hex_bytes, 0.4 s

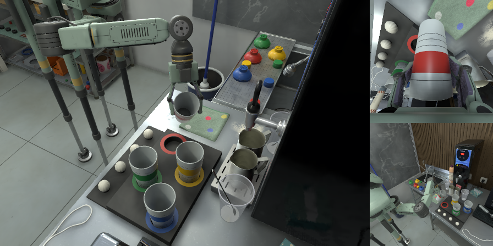R 3 615 634, 7 91 -41, 99 1 17, 72. Base. Camera 1578, 0 73 68, 100 0 0

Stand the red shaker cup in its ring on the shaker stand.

7256AA86F80B43581E795800800800
